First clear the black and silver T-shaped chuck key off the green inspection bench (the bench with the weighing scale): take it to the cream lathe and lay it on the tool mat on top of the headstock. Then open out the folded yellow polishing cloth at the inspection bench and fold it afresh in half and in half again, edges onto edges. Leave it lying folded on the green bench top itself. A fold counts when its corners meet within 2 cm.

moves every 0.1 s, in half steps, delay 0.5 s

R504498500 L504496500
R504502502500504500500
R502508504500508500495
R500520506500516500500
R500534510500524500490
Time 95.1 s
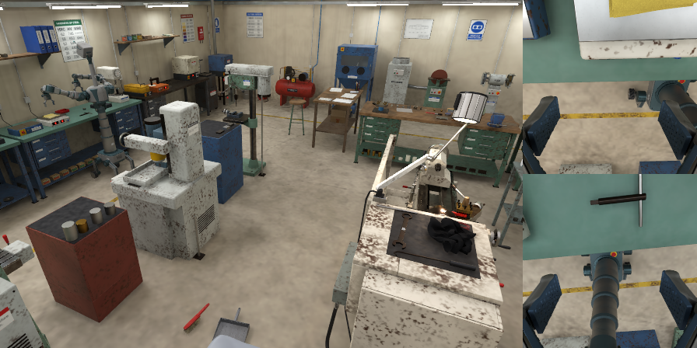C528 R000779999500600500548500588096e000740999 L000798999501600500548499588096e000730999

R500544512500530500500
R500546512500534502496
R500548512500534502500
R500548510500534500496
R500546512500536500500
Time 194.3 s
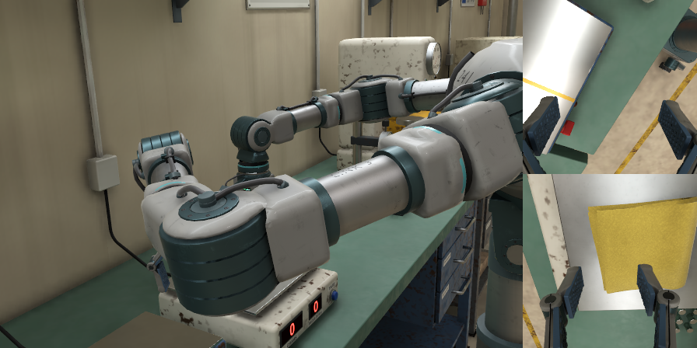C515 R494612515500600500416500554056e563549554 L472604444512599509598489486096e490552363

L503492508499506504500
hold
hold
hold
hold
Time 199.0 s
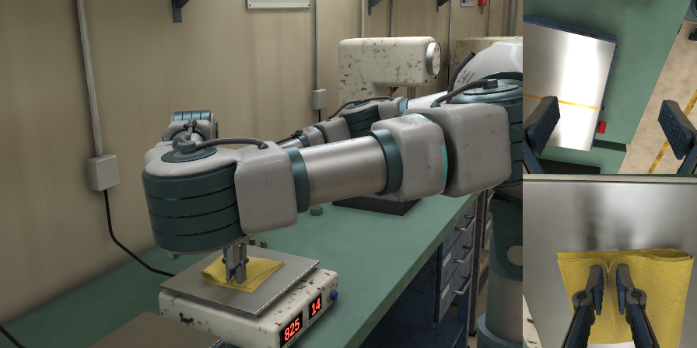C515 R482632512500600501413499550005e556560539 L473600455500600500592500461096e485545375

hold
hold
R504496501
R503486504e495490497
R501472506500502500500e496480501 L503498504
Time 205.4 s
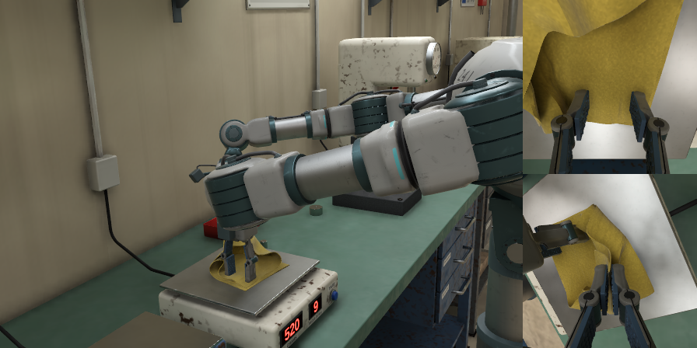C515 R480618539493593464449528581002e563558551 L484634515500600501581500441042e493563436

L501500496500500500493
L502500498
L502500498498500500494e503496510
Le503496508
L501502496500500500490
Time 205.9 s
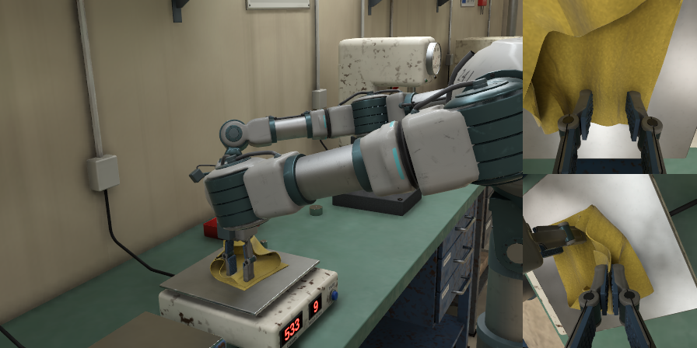C515 R479618539493593464449528581002e563558551 L484633515500600501581500441033e493563435

L503500495
L503500495500500500493
L501500496
hold
L502500498500500500495
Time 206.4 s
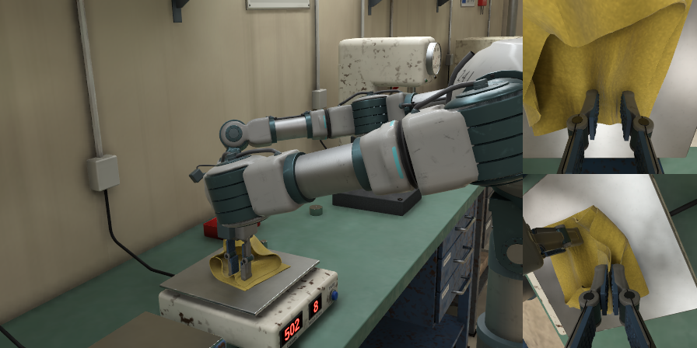C515 R480618539493593464449528581002e563558551 L484633515500600500581500441021e493562436

hold
hold
hold
hold
hold
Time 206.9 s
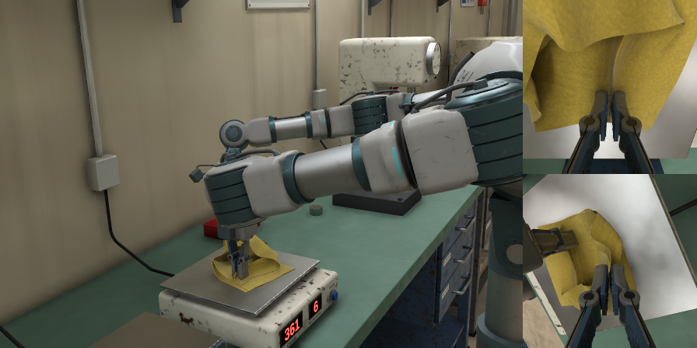C515 R479618539493593464449528581002e563558551 L484633515500600501581500441003e493563436

hold
R504494499500506498500 L504496497
R508490501501512496500 L504490497
R512482502505520493500 L502480498
R516478502507526491500e508482515 L502470498
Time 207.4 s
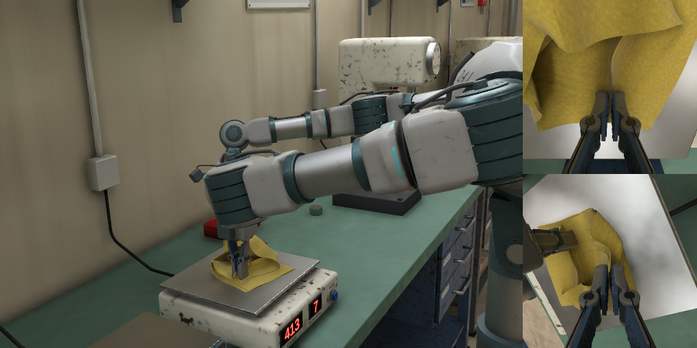C515 R479618539493593464449528581002e563558551 L484634515500600501581500441002e493563436

R519474503507532489500 L502466498
R519472505506534487500 L502466498
R521474503506534487500 L503464493
R522474497508534489500 L504462485500498500500
R529474490507534491500 L509462475
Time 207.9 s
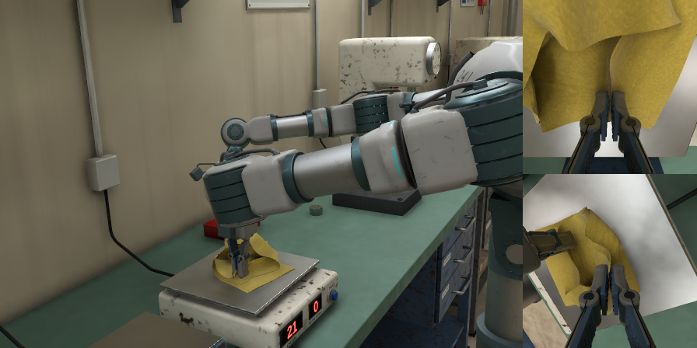C515 R480616539493594466456528586002e565557553 L484632515500600501581500441002e492562435

R534474481507534491500 L513462464
R535476479505536493500 L514462458500498500500
R535476477505536493500 L514460458
R535476477505536493500e514482516 L514462458e485480466
R535474477507536493500 L514462458498498498500
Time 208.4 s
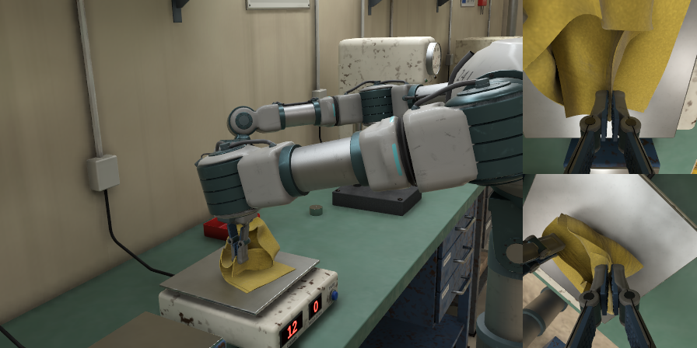C515 R485610541494596474487525596002e569552559 L485623514500600501581501441002e490558433

R537476479505536491500 L514462456
R537476479505536491500 L514460456500498500500
R537476477505536493500 L514462458500498500500
R535476477507536493500 L514462458
R535476479507536493500 L514462458498498498500
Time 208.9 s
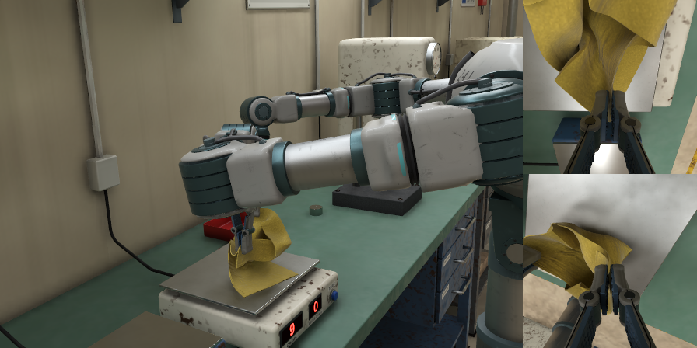C515 R495604535492598483524518595002e576548567 L488613503500600501582501442002e485552421

R535476479505536493500 L514462458498496500500
R537476477505536493500 L514462458
R537476477505536493500 L514462458500498500500
R539476478505536493500e500482500 L516464457
R541478476505536493500e498482500 L520466457
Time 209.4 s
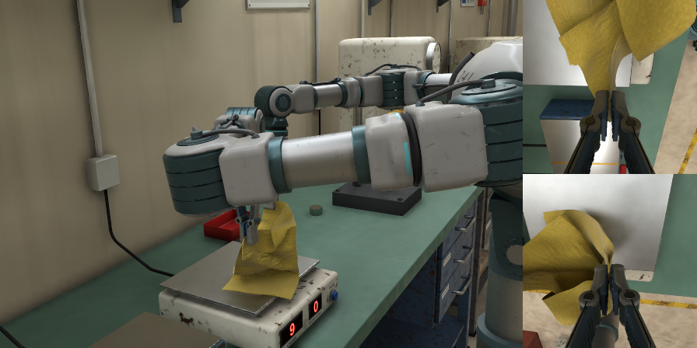C515 R504598529494599491555511583002e579544569 L492603492500600501583501444002e482548410

R549484473503536493500e504486501 L528474458498498498500e498488470
R558492469501536496500e511496508 L536486456498498498500
R564488469502538498500e518498512 L543488460
R574498467500538498500e518508510 L550498456
R574496467500536500500e518502510 L553496458
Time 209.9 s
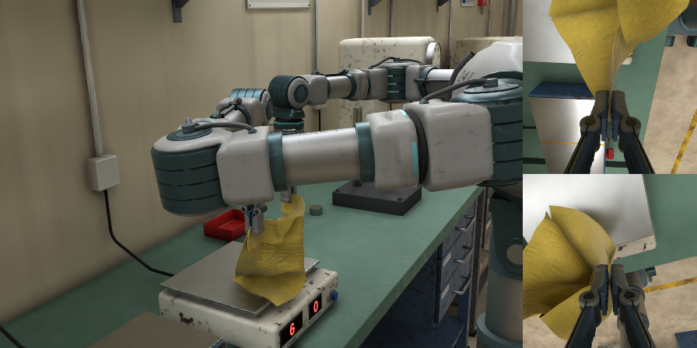C515 R514592523497600498580503560002e580539570 L495593480500600501584501445002e481544400

R574498465498536498500e518504510 L553500458
R572498466498538498500e513504506 L553498458
R570496466498538498500e513500508 L549496459
R570500466500536498500 L549500459
R564496469500532498500 L545496463
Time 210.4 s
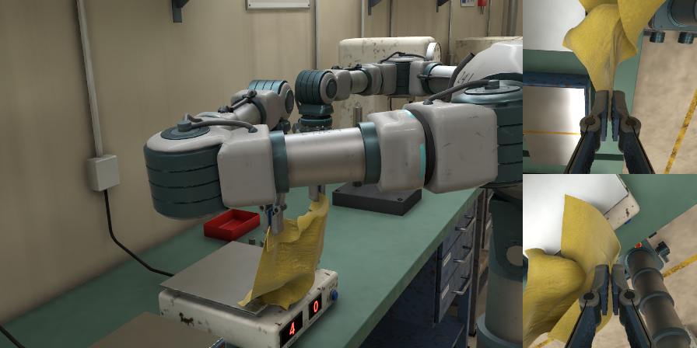C515 R528591516499600500594501533002e584539573 L504591470500600501584500446002e481543393

R549496477500524500500 L537496473
R532498485500516500500 L524498482
R515498492500510498500 L511498492
R506498497 L504498497
hold
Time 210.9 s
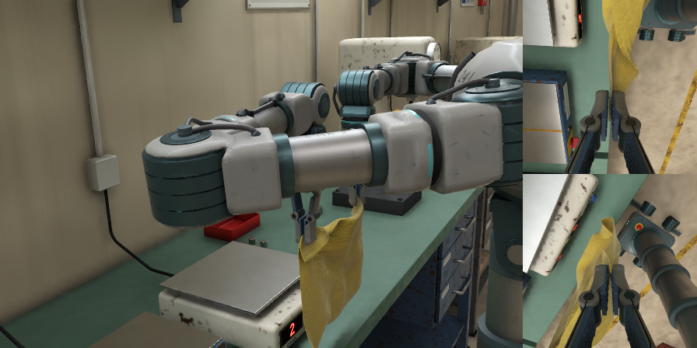C515 R549591506500600500600500497002e588539575 L518591458500600501584500446002e482543386

hold
hold
hold
hold
R500498500 L504498501
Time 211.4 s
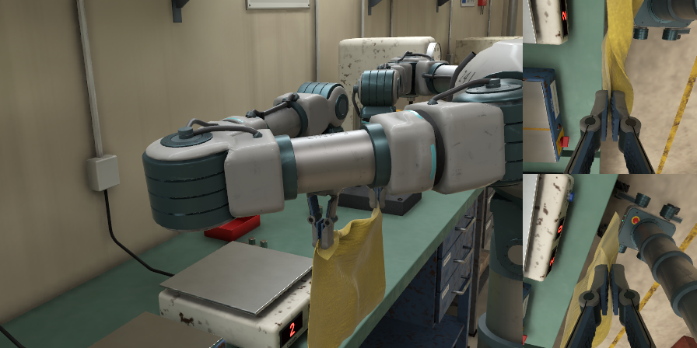C515 R554591503500600500599500486002e588539575 L522591454500600500584500446002e482543386

hold
hold
R502498500500500502500
hold
hold
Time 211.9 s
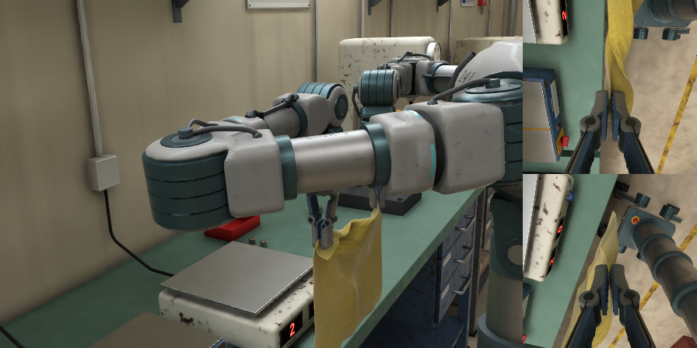C515 R554591503500600500599500486002e588539575 L522591454501600500584500446002e482543386

hold
hold
hold
hold
B500498500
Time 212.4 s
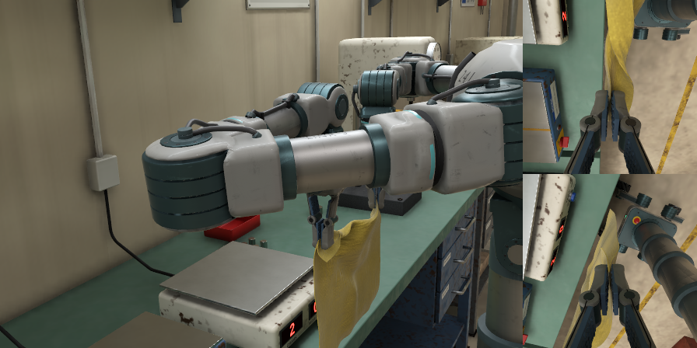C515 R554591503499600500599501486002e588539575 L523591455501600500584500446002e482543386

B500493500
B500485499
B500475499
R510498511 B500466499
B500457498
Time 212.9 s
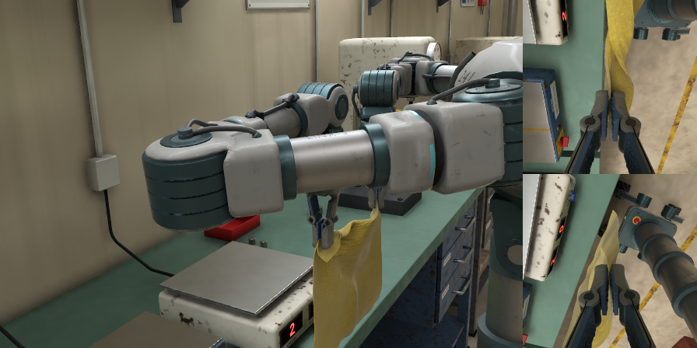C515 R554591503500600500599500486002e588539575 L523591455501600500584500446002e482543386

B499450497
R509498509498500500500 B499444497
B500440498
B500436497
B499433497
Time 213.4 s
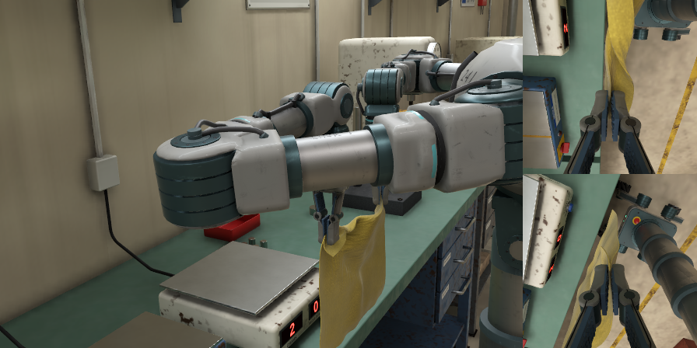C515 R559591512500600501599500486002e598539588 L528591464501600501584500446002e489543402

B499431497
B500430497
B500430496
B500432496
B499435497
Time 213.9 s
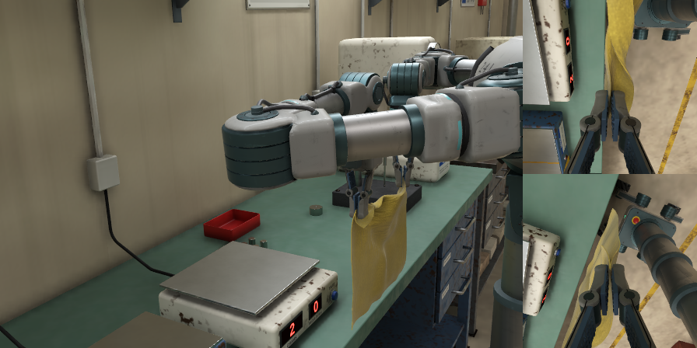C515 R577591538500600499599500485002e613539610 L545591490500600500584500445002e503543424

B499439498
B500444498
B500451497
B500459497
L495498491 B500467498
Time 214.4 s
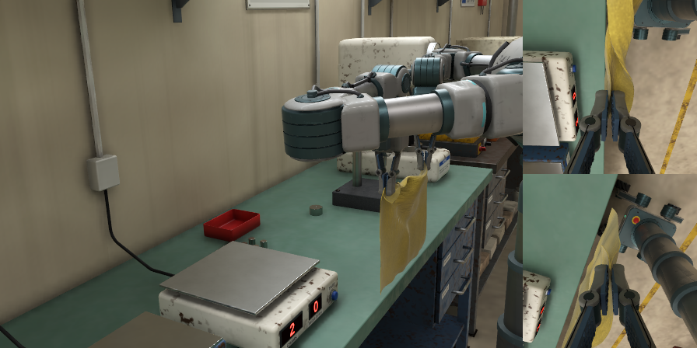C515 R600591573500600499599500484002e638539647 L567591526500600500583500444002e526543461

B500475499
B499484500
R497496490
hold
hold
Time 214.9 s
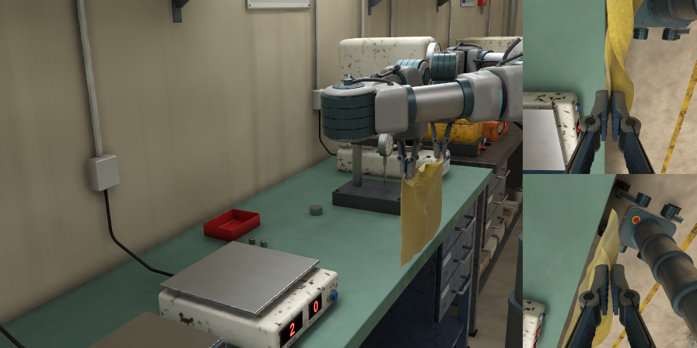C515 R615591596499600499598500483002e650539665 L582591548500600500582500443002e538543479

hold
hold
hold
hold
hold
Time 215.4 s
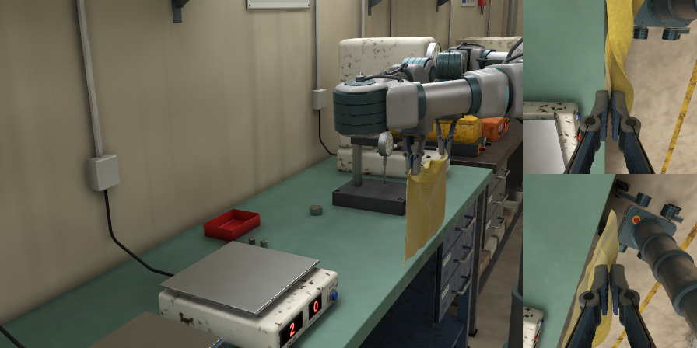C515 R618591600500600499598500483002e653539670 L585591553500600500582500443002e542543484

hold
hold
hold
hold
hold
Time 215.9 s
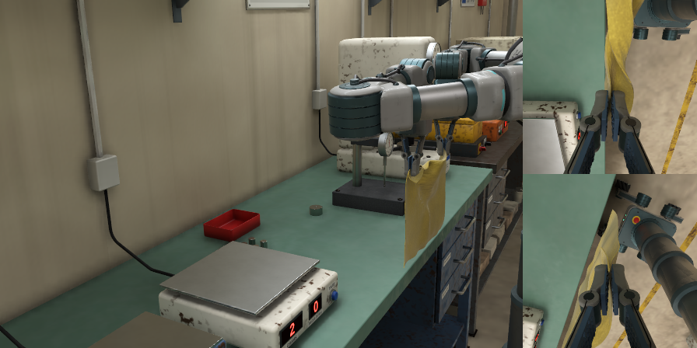C515 R618591600500600500598500483002e655539671 L585591553501600500582500443002e542543486

R500510498500498500500 L501512496
R497528496500496500500 L499528492500498500500
R493552493500492500500 L494552487
R485572492500490500500 L492572485500496502500
R477582497 L483584492
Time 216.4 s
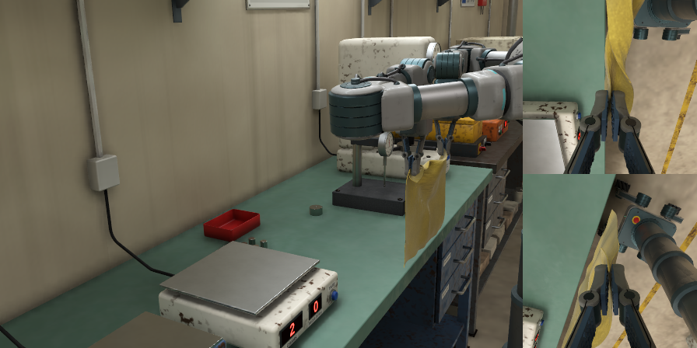C515 R618591600500600500598500483002e655539671 L585591553501600500582500443002e542543486

R471584506500500502500 L474584502500496502500
R464582517500506502500 L466582515
R457578526500512502500e501534494 L457578526
R450572533500516502500 L450570533500500500500
R443566538500518502500 L443560538500500498500
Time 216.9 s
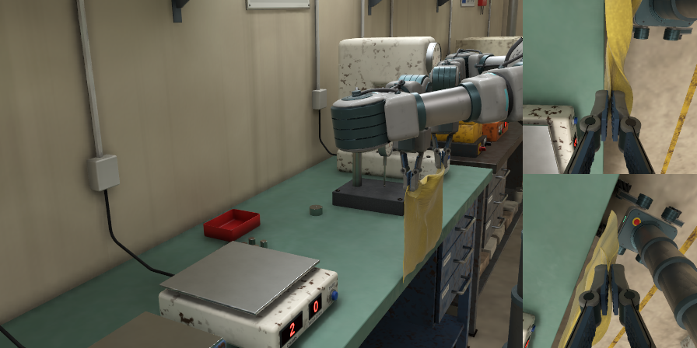C515 R615604599501600499599499488002e652549669 L583604551500600500583500445002e544552481

R437556543500522502500 L435552544499500496500e499512533
R432548546500524502500 L430544548497500496500
R428544547500526502500 L428538551497500494500
R426542547500526502500 L428536551497500494500
R426540549501524504500e472516476 L430532548497500494500
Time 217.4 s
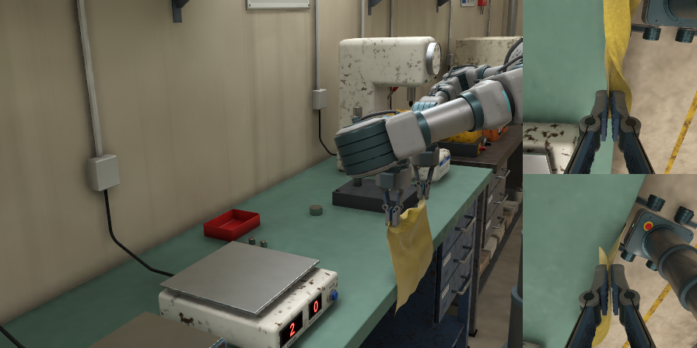C515 R605624604501600500598499481002e652557667 L573624555501600499584499446002e546560481

R428538547501520504500e468512472 L434526546497500494500
R430534546500516502500 L437522543497500494500
R432532544500512502500 L439518543497500494500
R435530542503510504500 L445514540497498494500
R443528536503510504500 L452510535497498496500
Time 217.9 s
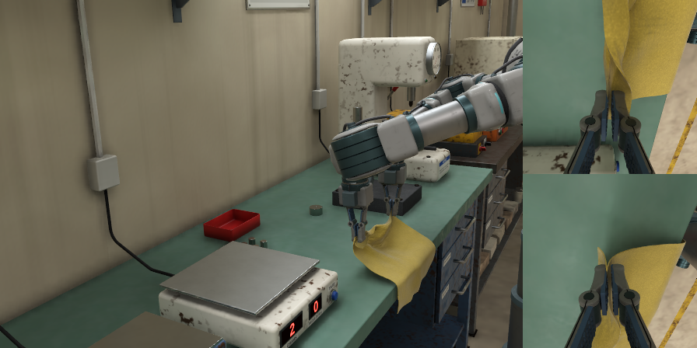C515 R584640618501600499591499459002e646565661 L552639568507600495584491446002e546564495

R457526526500508502500 L465506527500500498500
R474524516 L480500517500500498500
R489514508 L491496509
R496506503 L497494505
R500502502 L500494502
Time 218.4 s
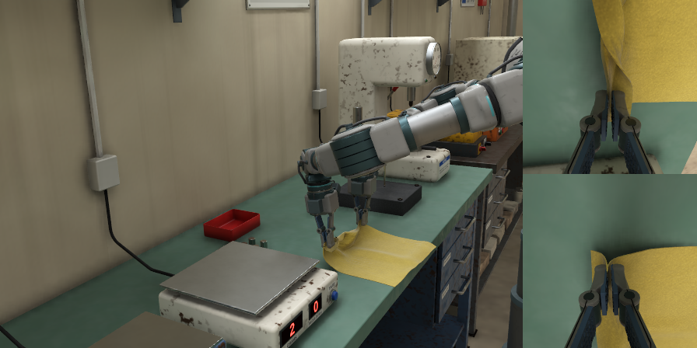C515 R566650630501600500586499448002e637570651 L536646579513599491583484447002e548567511

hold
hold
hold
R499500504500502500510 L502496500500500500523
R493500507500502500521 L502496500500500500540
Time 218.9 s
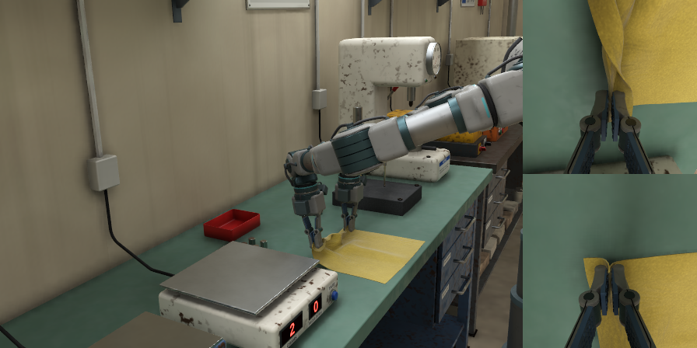C515 R561655633500600500584500446002e634572647 L531647582515598490583483447002e549568515

R489500508 L496496503500500500540
R491500505500500500519 L493496507500500500540
R493502505 L491498509500500500540
R493502507500500500515 L491498509500500500521
R493502507 L489496508
R493502507500500500513 L489492508
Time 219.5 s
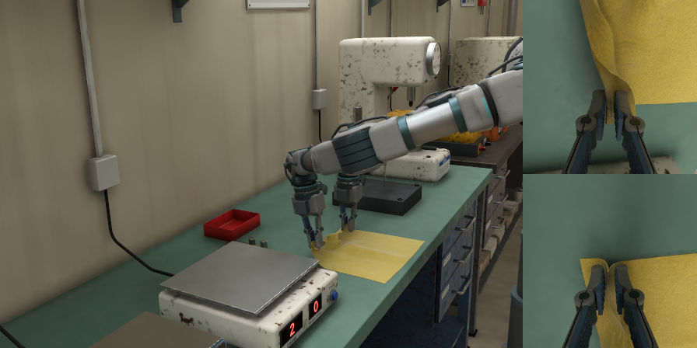C515 R559655634500600500584500446023e633572646 L531647582515598491583483447024e549568516

R493502505 L489490510
R495502505 L491488507
R498500502 L493482505503500504500
L497474505505500509497
R502498500 L497456505508500515500e484474472
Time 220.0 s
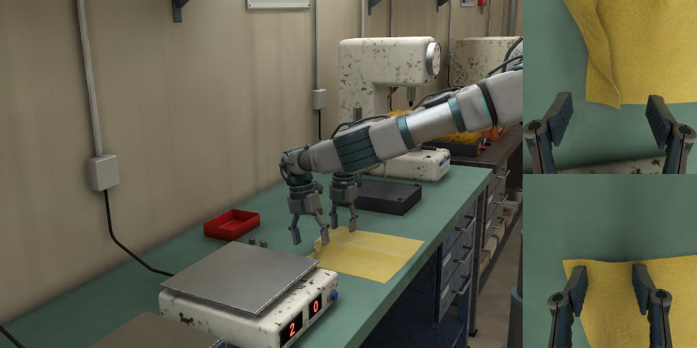C515 R557656636500600500584500446046e631572643 L528647584515598491583482447074e550568519

R502492500500498502500 L494442503510500517492e479466467
R502478500500494502500e497486507 L500434498510500515500
R502460500500488500500 L511434494508500511488
R504442499500482500500 L521436489
R506436499500478500500 L526446484500500502500
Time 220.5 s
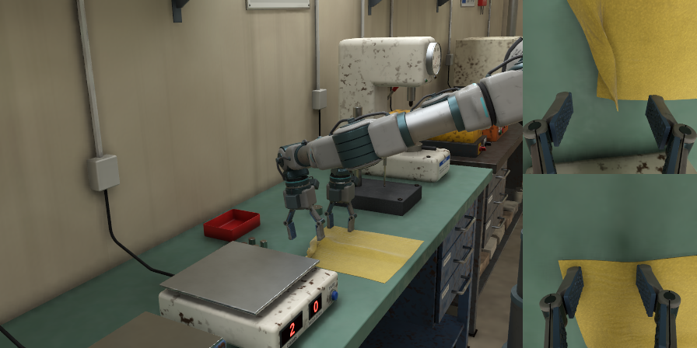C515 R555656637500600500584500446056e630572641 L525643587510599493584488446074e548564517

R508442501500474500500 L522456485500500500497
R512456502500470500500 L516468486
R512470500500466500500 L510480486
R514480500500464500500 L508488489
R516484500500464498500 L507492489
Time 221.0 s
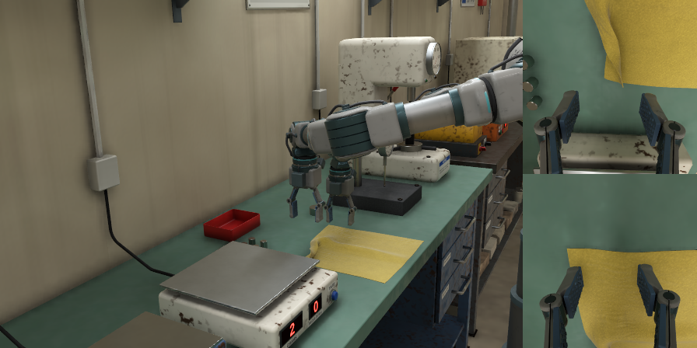C515 R555649637500600500588500453056e630568645 L526628586500600500584500446062e544557508

R518484501500464498500e505488509 L505492489
R516484500500464500500e508484511 L507492489
R516484502500464500500 L507492489
R516482502500466500500 L505492489
R516484500500466500500 L505492489500500500497
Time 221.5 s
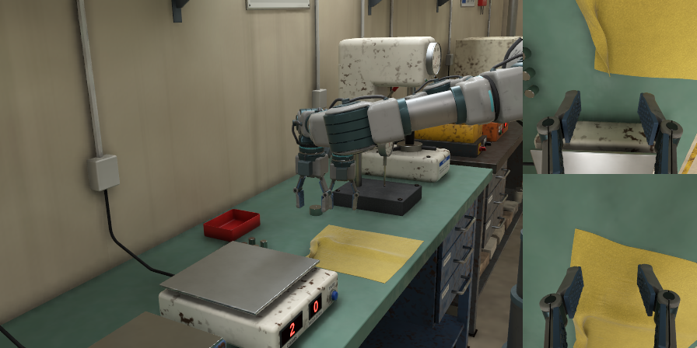C515 R557639637499600500599501484056e634563652 L529621582500600500584500446059e543554502

R516484500500464500500 L507492489
R518484501500464500497 L507492489
R518484499498464500500 L505492489
R516484500500464498500 L507492489
R516484500500464500500 L507492489
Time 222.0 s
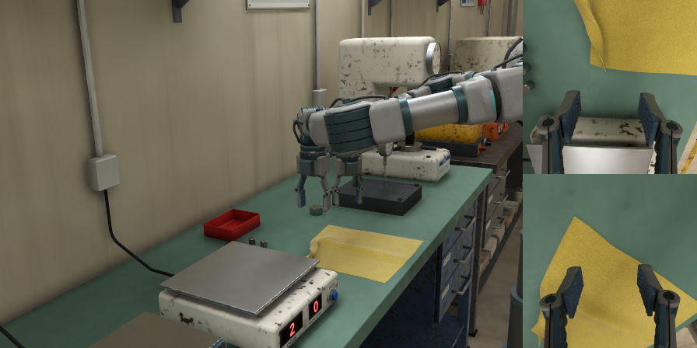C515 R561635637500600500599500517056e637559656 L530619579500600500584500446059e543553499

R516484500500464500500 L505492489
R516484502500464500500 L505492489
R516484502500466500500e501486506 L507492489
R516484500500466500500 L507492489
R516484502500464500500 L507492489
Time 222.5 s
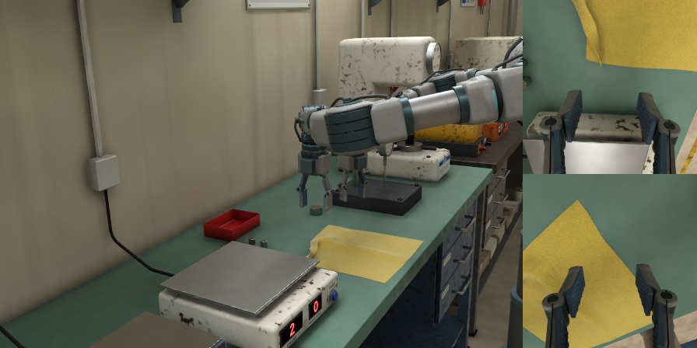C515 R564632637500600500589500546053e639558658 L531618576500600500584500446056e543553497

R516484500500464500500 L505492489
R516484500500464498500 L505492489
R516484500500464498500 L505492489
R516484500500464500500 L507492489500500500497
R516484500500464500500 L507490489
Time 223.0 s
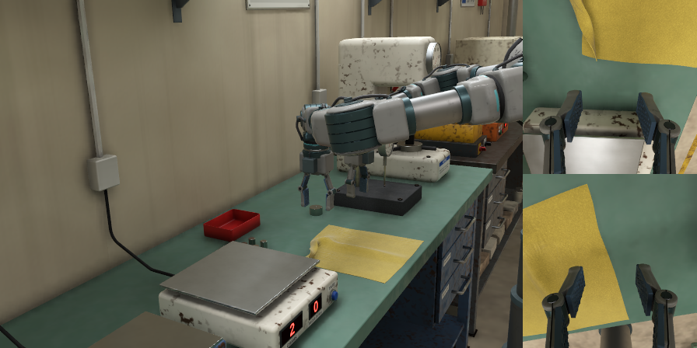C515 R568628637499600500566500575053e643554662 L532617573500600500584500446056e543552493

R516484502500464500500 L507490489
R516484502500466500500 L505492489
R516484502500466500500 L505492489
R516484500500464500500e505486505 L505492489
R516484500500464500500 L507492489
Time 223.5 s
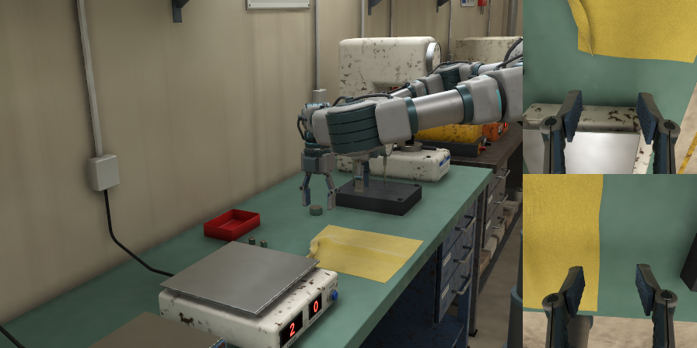C515 R572625637500600500540500592053e645552664 L532615570500600500584500446054e543552491

R516484500500464500500 L506492487
R516484500500464500500 L504492487
R516484500500464500500 L505492489
R516484502500464500497 L507492489
R516484502500466500500 L507492489
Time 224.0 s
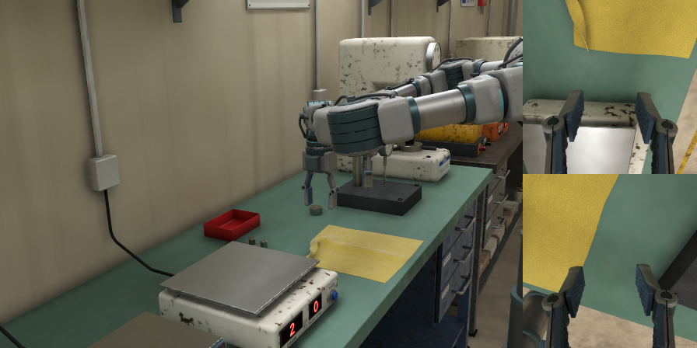C515 R575621638500600500508500600053e648550666 L533614568500600500584500446053e543551488

R516484500500466500500 L505492489498500502497
R516484500500464500500 L505492489498500502497
R516484500500464498500 L507492489500500500500
R516484500500464498500 L507492489
R516484502500464500500e507484505 L505492489
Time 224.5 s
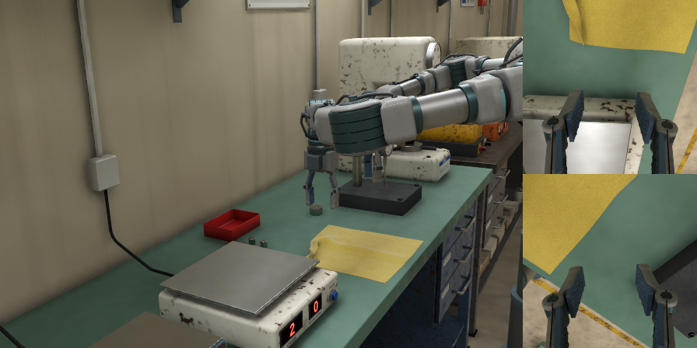C515 R579617638499600500471500596051e652547669 L534613564500600500584500446053e543550484

R516484502500464500500e509486505 L505492489e499492496
R516484500500468500500 L507492489
R510490499500480500500
hold
L502496500
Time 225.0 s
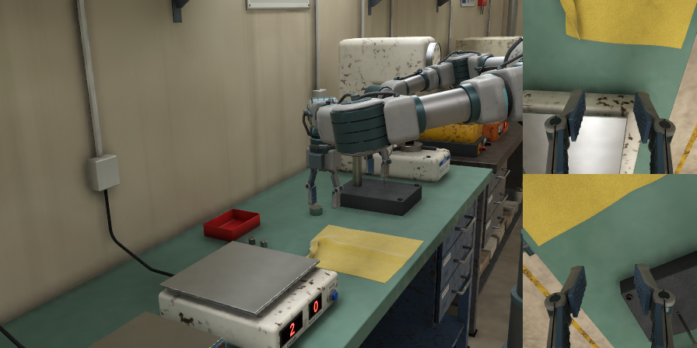C515 R583613638500600500441500580050e655544671 L535611561500600500584500446050e544550481

hold
hold
hold
R504496499
R504496501
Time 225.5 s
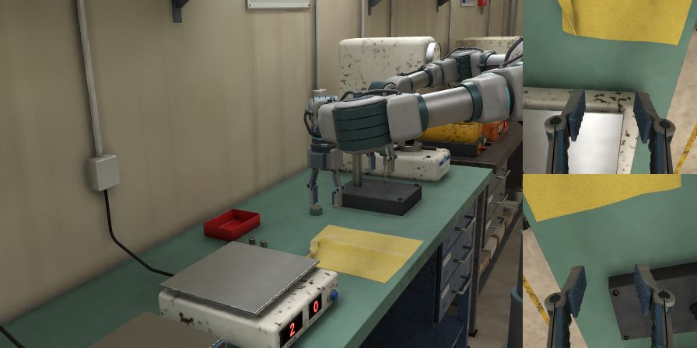C515 R585611638500600500426500568050e656543671 L535610560500600500584500446050e544548480

hold
R504498499
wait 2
R508492501500486500500 L503496495
R512488500500474500500 L505494491
R512488500500476500500 L505492491
R508490499500484500500 L505494495
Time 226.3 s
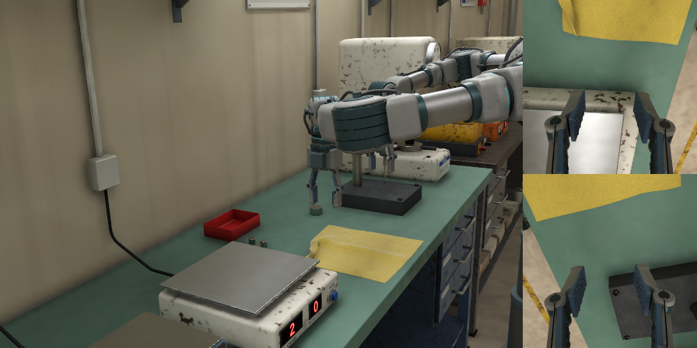C515 R585611638500600500426500568050e657543671 L535610560500600500584500446050e544548480

R504494499500492500500 L504496497
hold
hold
hold
L499510508500502500500
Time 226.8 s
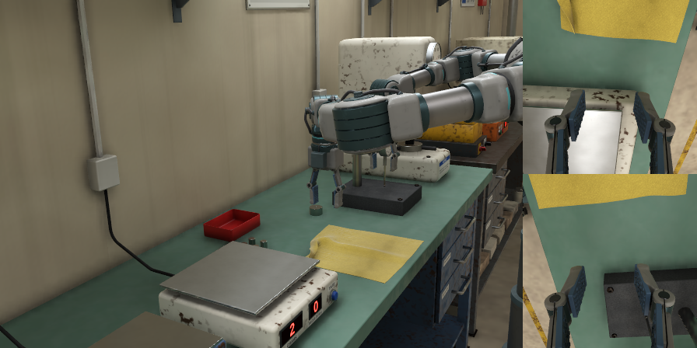C515 R587610638500600500417500555050e658542672 L536610558500600500584500446050e544548478

L496526517500502500495
L492548531500504500500
L486566542500506500495
L483578551500506502500
L483582553500506502497
